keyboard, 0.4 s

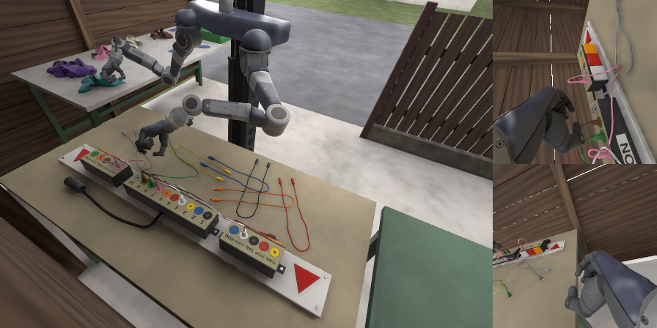R -639 561 1151, 57 57 -59, -71 0 -70, 11, tips 18 28 107, 18 66 108, 6 44 74, -9 40 66, -21 39 59. L -310 557 591, -17 65 -74, 99 10 -13, 11, tips 17 -28 106, 18 -66 107, 6 -43 74, -10 -40 66, -21 -39 59. Base. Camera 1482, 4 70 72, 100 -6 0

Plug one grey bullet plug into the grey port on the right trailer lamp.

L> a40 w84 i17 q8 l2 x1
